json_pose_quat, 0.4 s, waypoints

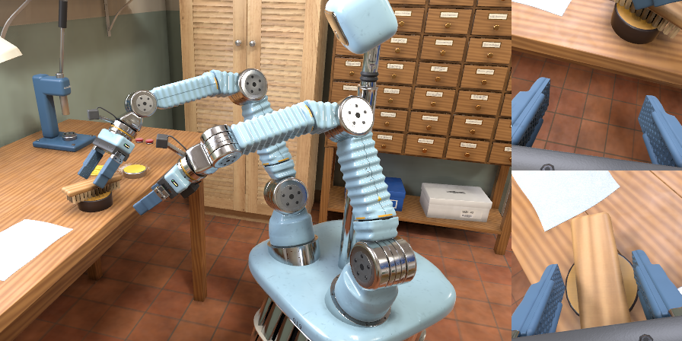R 601 -275 76, 67 21 -71, 30 -95 1, 66. L 504 -114 67, 58 -51 -64, -66 -75 0, 86. Camera 745 769 522, -47 -79 -40, -86 50 2
{"right": {"position": [0.601, -0.275, 0.076], "rotation": [0.055, -0.914, -0.142, -0.376], "gripper": 0.066}, "left": {"position": [0.504, -0.114, 0.067], "rotation": [0.149, 0.847, -0.321, 0.397], "gripper": 0.086}}

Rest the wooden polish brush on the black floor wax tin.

{"right": {"position": [0.547, -0.293, 0.124], "rotation": [0.057, -0.914, -0.137, -0.376], "gripper": 0.094}, "left": {"position": [0.504, -0.114, 0.068], "rotation": [0.150, 0.845, -0.324, 0.398]}}
